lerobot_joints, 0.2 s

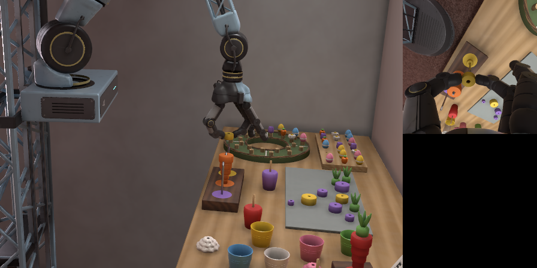R joints -21 29 -13 131 17 22 -29, 531 85 148, -1 0 -100, 92 39 0, 24, tips 0 -28 158, 30 95 176, 0 20 160, -30 108 171. Torso joints 582. Base. Camera 416 -1494 636, 2 96 -29, 100 -1 3
{"j1.pos": -21.2, "j2.pos": 29.1, "j3.pos": -12.7, "j4.pos": 130.7, "j5.pos": 16.9, "j6.pos": 22.0, "j7.pos": -28.7, "grip.pos": 16, "thumb_x.pos": 0.0, "thumb_y.pos": -27.6, "thumb_z.pos": 157.6, "index_x.pos": 30.3, "index_y.pos": 94.6, "index_z.pos": 175.8, "middle_x.pos": 0.0, "middle_y.pos": 20.2, "middle_z.pos": 159.9, "ring_x.pos": -30.3, "ring_y.pos": 107.6, "ring_z.pos": 170.6, "t1.pos": 581.7, "forward.pos": 0.0, "left.pos": 0.0, "turn_left.pos": 0.0}

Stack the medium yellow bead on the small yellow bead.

{"j1.pos": -21.2, "j2.pos": 29.5, "j3.pos": -12.5, "j4.pos": 130.5, "j5.pos": 17.0, "j6.pos": 21.7, "j7.pos": -28.7, "grip.pos": 6, "thumb_x.pos": 0.0, "thumb_y.pos": -22.5, "thumb_z.pos": 155.7, "index_x.pos": 30.3, "index_y.pos": 94.7, "index_z.pos": 175.7, "middle_x.pos": 0.0, "middle_y.pos": 12.1, "middle_z.pos": 156.6, "ring_x.pos": -30.3, "ring_y.pos": 108.2, "ring_z.pos": 169.8, "t1.pos": 581.7, "forward.pos": 0.0, "left.pos": 0.0, "turn_left.pos": 0.0}
